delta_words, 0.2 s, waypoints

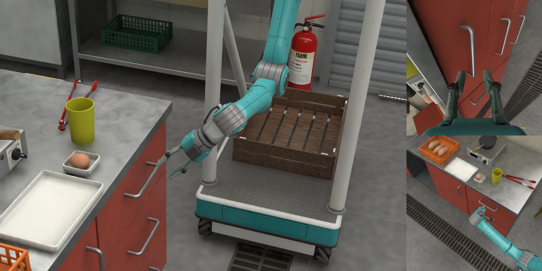R -69 1011 1375, -71 71 1, 69 69 -21, 39. Camera 1762, 2 55 84, 100 -3 0

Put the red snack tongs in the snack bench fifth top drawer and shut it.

R right 2 down 17 away 10 ccw 1 tipleft 7
